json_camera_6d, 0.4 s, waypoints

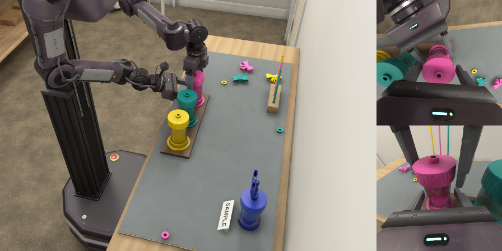R 17 -131 1471, 93 19 33, 10 71 -70, 75. L 25 -172 1435, -1 71 71, 42 -64 64, 86. Base. Camera 1823, 1 -71 -71
{"right": {"position": [0.017, -0.131, 1.471], "rotation": [0.361, -0.683, -0.635, 0.103, 0.706, -0.701], "gripper": 0.075}, "left": {"position": [0.025, -0.172, 1.435], "rotation": [-0.909, -0.301, 0.290, 0.417, -0.641, 0.645], "gripper": 0.086}, "base": [0.000, 0.000, 0.000]}

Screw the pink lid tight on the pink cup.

{"right": {"position": [0.021, -0.131, 1.473], "rotation": [0.362, -0.683, -0.635, 0.104, 0.706, -0.700], "gripper": 0.047}, "left": {"position": [0.024, -0.168, 1.437], "rotation": [-0.909, -0.299, 0.291, 0.418, -0.642, 0.643], "gripper": 0.060}, "base": [0.000, 0.000, 0.000]}
